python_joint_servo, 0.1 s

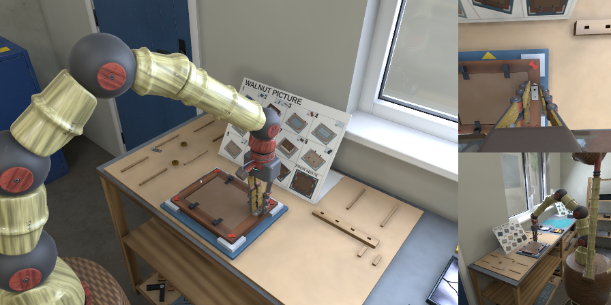R joints 18 14 29 86 0 51 -17, 593 -182 855, 0 0 -100, -2 -100 0, 19. Torso joints 80. Camera -37 -628 1597, 61 54 -58, 66 -75 -2
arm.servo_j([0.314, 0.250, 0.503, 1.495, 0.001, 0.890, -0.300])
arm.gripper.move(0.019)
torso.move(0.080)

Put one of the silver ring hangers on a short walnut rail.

arm.servo_j([0.314, 0.252, 0.505, 1.495, 0.001, 0.885, -0.300])
arm.gripper.move(0.010)
